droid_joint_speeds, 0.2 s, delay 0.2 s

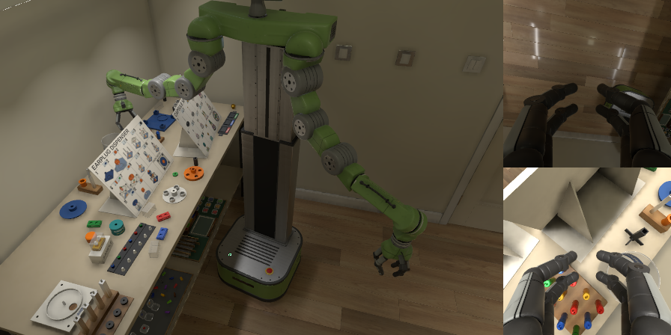R joints 92 37 26 27 78 -148 8, 136 -677 176, 30 37 -88, 80 -59 2, 28, tips 18 -22 147, 18 22 147, -18 21 147, -18 -22 147. L joints 60 24 33 33 36 -110 84, 348 656 104, 1 -2 -100, 32 -95 2, 28, tips 18 22 147, 18 -22 146, -18 -22 146, -18 22 146. Torso joints 823. Base. Camera 1175 552 1150, -68 -35 -64, -45 89 -1

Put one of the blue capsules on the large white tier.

[0.09, -0.48, 0.12, 0.32, -0.18, -0.01, -0.33, 0.78, 0.000, 0.000, 0.000, 0.000, 0.000, 0.000, 0.000, 0.000, 0.000, 0.000, 0.000, 0.000, 0.00, 0.03, -0.04, -0.02, -0.01, 0.03, -0.02, 0.77, 0.000, 0.000, 0.000, 0.000, 0.000, 0.000, 0.000, 0.000, 0.000, 0.000, 0.000, 0.000, 0.003, 0.000, 0.000, 0.00]
